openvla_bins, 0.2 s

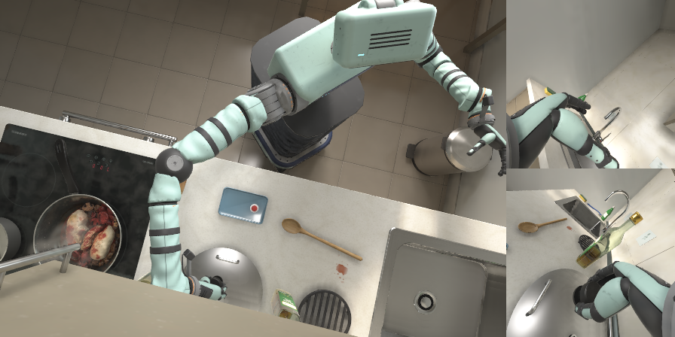R -111 332 870, 0 9 100, 86 51 -5, 23, tips 13 20 104, 18 56 105, 3 56 105. L 652 -18 834, -54 80 -24, -84 -53 12, 81, tips 13 10 103, 18 -89 104, 3 -89 105. Base. Camera 1046, 0 -10 -100

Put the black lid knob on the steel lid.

126 139 127 128 128 132 24 128 128 128 128 128 128 128 128 128 128 128 128 128 128 128 255 128 128 128 128 128 128 128 128 128 128 128 128
